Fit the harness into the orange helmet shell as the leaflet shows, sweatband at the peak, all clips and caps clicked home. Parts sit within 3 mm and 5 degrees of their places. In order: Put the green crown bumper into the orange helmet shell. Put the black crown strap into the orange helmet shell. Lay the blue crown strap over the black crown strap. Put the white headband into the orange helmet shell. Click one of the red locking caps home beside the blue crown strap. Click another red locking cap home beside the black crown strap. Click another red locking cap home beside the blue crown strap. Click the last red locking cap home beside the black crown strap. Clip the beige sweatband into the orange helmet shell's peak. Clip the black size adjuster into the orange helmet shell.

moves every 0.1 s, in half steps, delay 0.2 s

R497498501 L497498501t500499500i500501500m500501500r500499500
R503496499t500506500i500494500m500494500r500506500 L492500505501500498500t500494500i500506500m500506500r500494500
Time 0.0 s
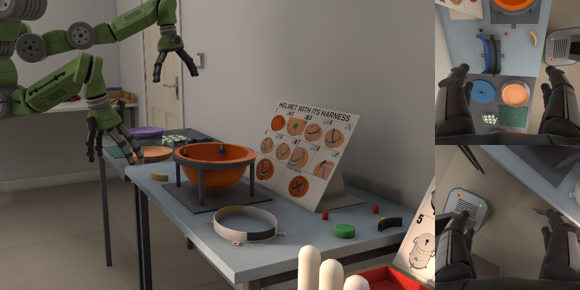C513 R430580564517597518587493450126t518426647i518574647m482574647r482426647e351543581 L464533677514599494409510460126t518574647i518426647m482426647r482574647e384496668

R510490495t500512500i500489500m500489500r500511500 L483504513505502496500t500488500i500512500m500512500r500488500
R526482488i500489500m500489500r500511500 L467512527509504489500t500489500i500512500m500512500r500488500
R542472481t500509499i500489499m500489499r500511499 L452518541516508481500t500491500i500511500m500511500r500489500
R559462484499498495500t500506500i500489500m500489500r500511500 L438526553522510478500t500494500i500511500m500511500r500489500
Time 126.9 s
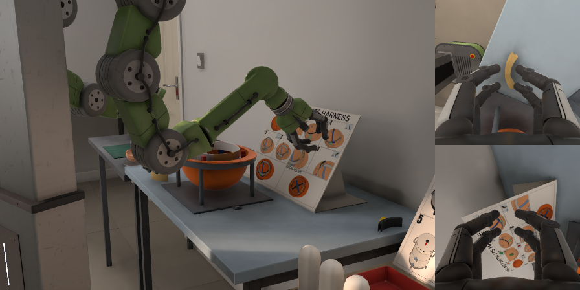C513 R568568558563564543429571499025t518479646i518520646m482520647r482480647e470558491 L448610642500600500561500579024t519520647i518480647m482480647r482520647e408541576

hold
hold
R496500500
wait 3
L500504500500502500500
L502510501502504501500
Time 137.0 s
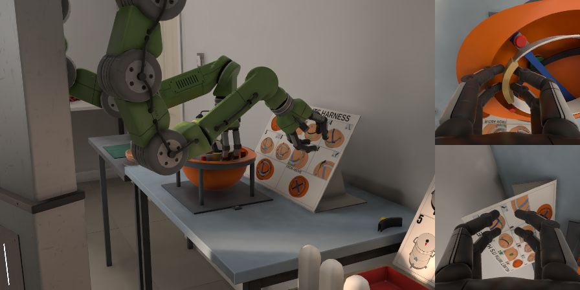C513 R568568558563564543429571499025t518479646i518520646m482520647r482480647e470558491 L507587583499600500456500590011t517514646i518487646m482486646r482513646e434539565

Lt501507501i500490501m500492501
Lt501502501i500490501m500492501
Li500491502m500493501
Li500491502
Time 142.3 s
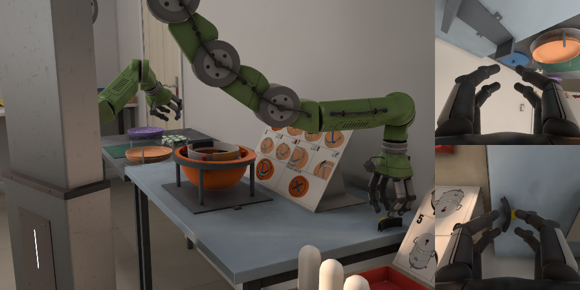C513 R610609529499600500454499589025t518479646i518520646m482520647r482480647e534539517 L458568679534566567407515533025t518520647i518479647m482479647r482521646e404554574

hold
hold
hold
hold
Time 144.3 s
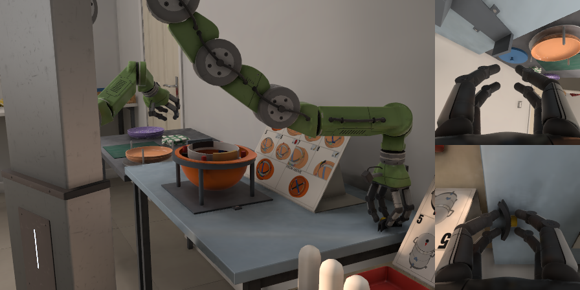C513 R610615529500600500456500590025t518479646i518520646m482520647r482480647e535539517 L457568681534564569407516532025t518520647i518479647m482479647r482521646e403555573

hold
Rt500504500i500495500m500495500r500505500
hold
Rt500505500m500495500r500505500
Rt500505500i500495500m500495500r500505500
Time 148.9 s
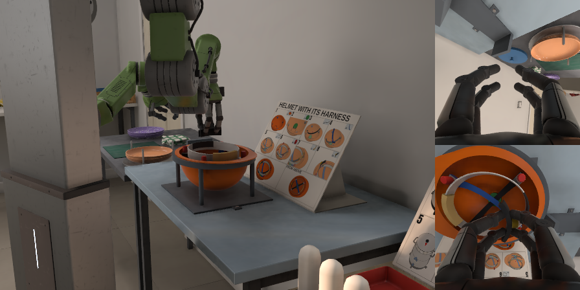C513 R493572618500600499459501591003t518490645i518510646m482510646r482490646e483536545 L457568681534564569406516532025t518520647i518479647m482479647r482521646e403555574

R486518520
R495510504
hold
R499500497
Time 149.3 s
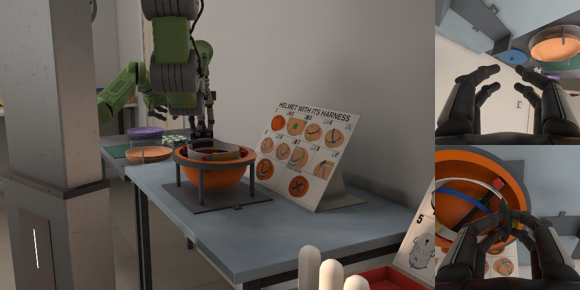C513 R488576626500600499459501591003t518490645i518510646m482510646r482490646e482538553 L457568681534564569407516532025t518520647i518479647m482479647r482521646e403555574

hold
hold
hold
hold
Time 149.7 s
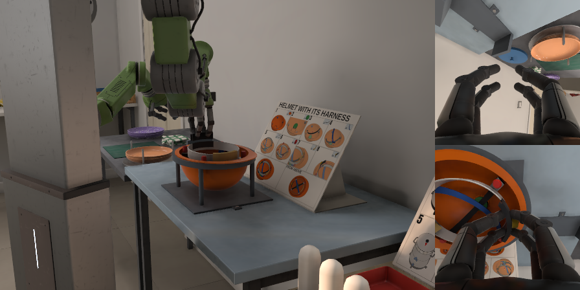C513 R488576626500600500459500591003t518490645i518510646m482510646r482490646e482539553 L457568681534564569407516532025t518520647i518479647m482479647r482521646e403555574

hold
R503498495
hold
hold
Ri499465477m499464476r499535477
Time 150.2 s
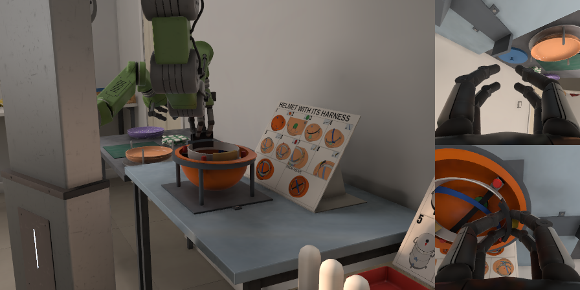C513 R488576626500600500459500591003t518490645i518510646m482510646r482490646e482539553 L457568681534564569407516532025t518520647i518479647m482479647r482521646e403555574

hold
R500500496
R500502496
R499506495501500503500
R499508495
R500510496t501523487i499465477m499464476r499535477e499500497
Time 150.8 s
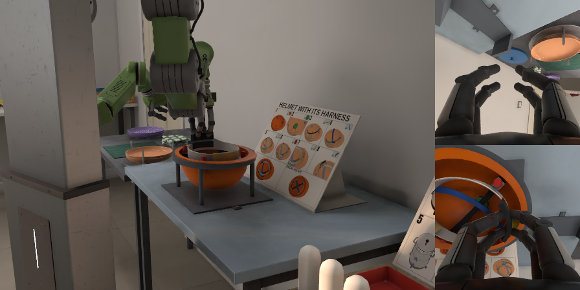C513 R488577625500600500459500591003t518490645i518510646m482510646r482490646e482539553 L457568681534564569407516532025t518520647i518479647m482479647r482521646e403555574

R500512496i499464477m499464476r499535477e498500499
R499512497i499465477m499464476r499535477e500502500
R499512497i499465477m499464476r499535477
R501510498i499465477m499464476r499535477
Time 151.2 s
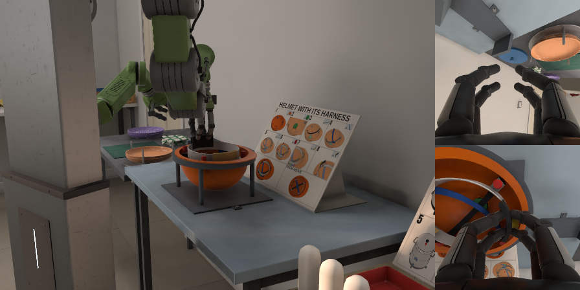C513 R488579625499600500459500591004t518490645i518510646m482510646r482490646e482540552 L457568681534564569407516532025t518520647i518479647m482479647r482521646e403555573

R502510497i499465477m499464476r499535477
R500510496i499465477m499464476r499535477
R499510497i499465477m499464476r499535477
R499510497i499465477m499464476r499535477
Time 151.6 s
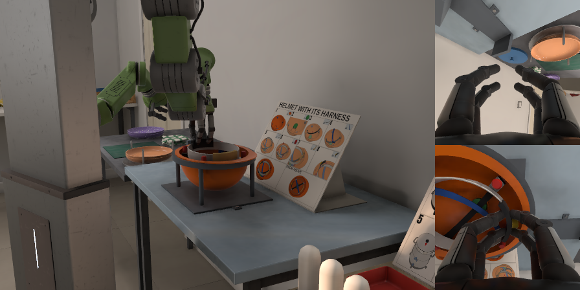C513 R488582625499600500459500591004t518490645i518510646m482510646r482490646e482541551 L457568681534564569407516532025t518520647i518479647m482479647r482521646e403555573

R500510496i499465477m499464476r499535477
R500512496i499465477m499464476r499535477
R500516493i499465477m499464476r499535477
R500520493i499465477m499464476r499535478
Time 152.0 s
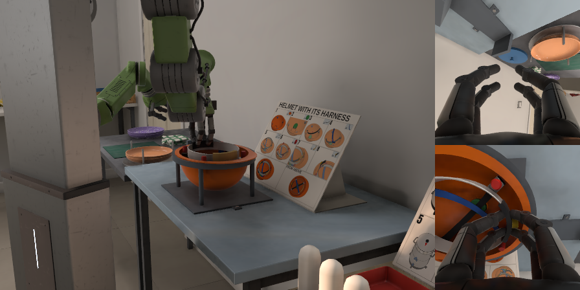C513 R488583625499600500459499591003t518490645i518510645m482510646r482490646e482542551 L457568681534564569407516532025t518520647i518479647m482479647r482521646e403555573

R500524493i499465477m499464476r499535478
R500526493t500524486m500464477r500536477
R500500500500500500500
R501500498497500501500
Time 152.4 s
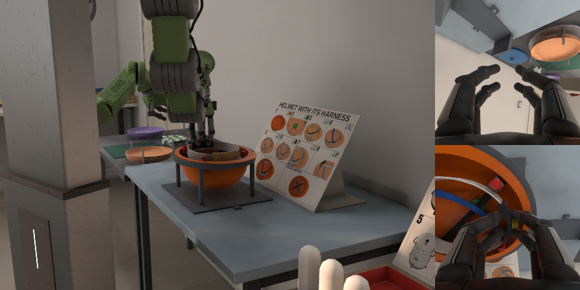C513 R488584625499600501459498591003t518490645i518510645m482510645r482490645e482543551 L457568681534564569407516532025t518520647i518479647m482479647r482521646e403555574

hold
hold
hold
hold
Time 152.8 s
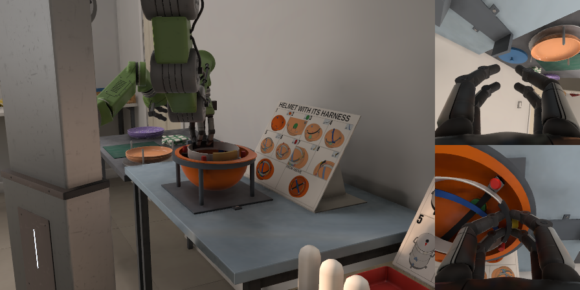C513 R488584625499600500459499591003t517490645i518510645m482510646r482490645e482542551 L457568681534564569407516532025t518520647i518479647m482479647r482521646e403555574

hold
R501498498500500500500
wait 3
Rt501522487i500468480m500467479r500533479
R500500496t500510496i500484493m500484493r500516493
Rt500499500i500500501m500500501r500500501
Rt500499500i500501500m500501500r500499500
R500502496t500499500i500501500m500501500r500499500
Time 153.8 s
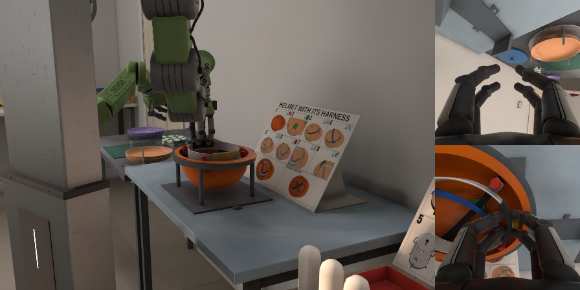C513 R488584625499600500459499591004t518490645i518510645m482510646r482490646e482542551 L457568681534564569407516532025t518520647i518479647m482479647r482521646e403555573

Rt500499499i500501499m500501499r500499499
Rt500497499i500503499m500503499r500497499
Rt501488500i500511500m500511500r500488500
Rt501483501i500519500m500519500r500482500
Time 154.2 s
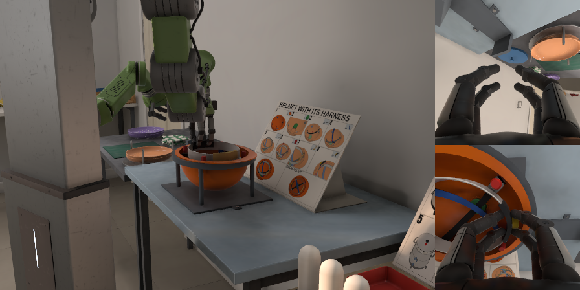C513 R488584625499600500459499591009t517488646i518513646m482513646r482488646e482542551 L457568681534564569407516532025t518520647i518479647m482479647r482521646e403555573

R499498497i500516501m500518501r500484501
Rt500492501m500510501
Ri500503500m500503500
Rr500499500
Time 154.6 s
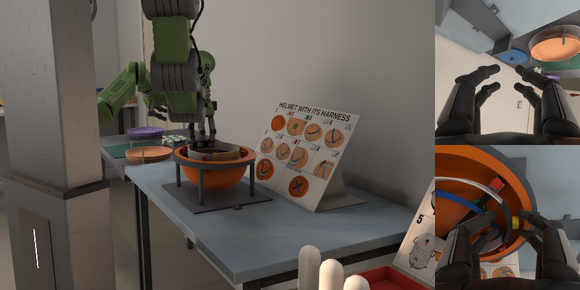C513 R488584625499600500459500591039t518472646i518527646m482528646r482473646e482542551 L457568681534564569407516532025t518520647i518479647m482479647r482521646e403555573

Ri500502500m500502500
Ri500502501
R499494497m500503501
R499486497
R506474494500502500500m500501500
R516462489498504499500
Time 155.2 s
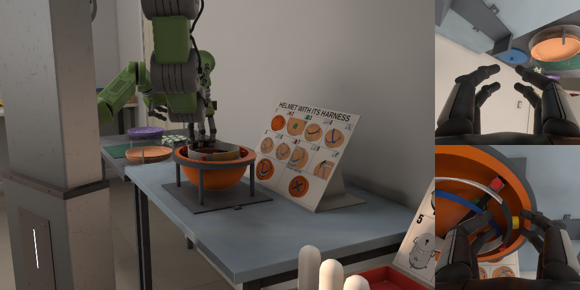C513 R488583625499600500459499591045t518470647i518530647m482530646r482470646e482542551 L457568681534564569407516532025t518520647i518479647m482479647r482521646e403555573

R539456477500512496500i500499500m500499500e512470488 Le502502501
R560458466501518494500
R580464452502524492500
R595474443502530489500
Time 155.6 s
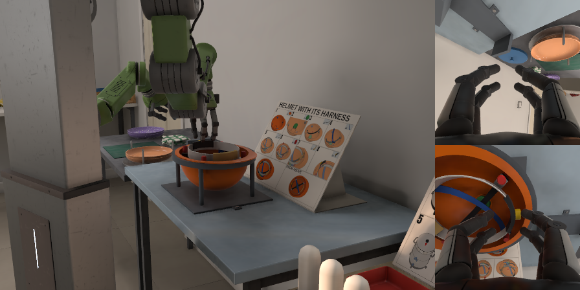C513 R492577623500600500463500593045t518470647i518531647m482531647r482470646e483539550 L457568681534564569407516532025t518520647i518479647m482479647r482521646e403555573

R605480437503532488500
R607484434503534488500
R605486430504534489500
R603486426505534487500
